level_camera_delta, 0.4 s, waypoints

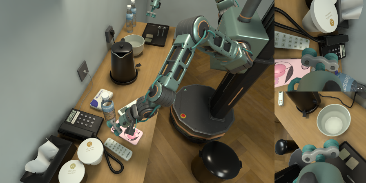R 91 504 1034, -29 84 -46, -71 13 69, 40. L -97 629 303, -72 68 -14, -63 -56 53, 40. Camera 748, 1 78 63, 100 -1 0

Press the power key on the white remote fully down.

R500500500 L459548489505481510500
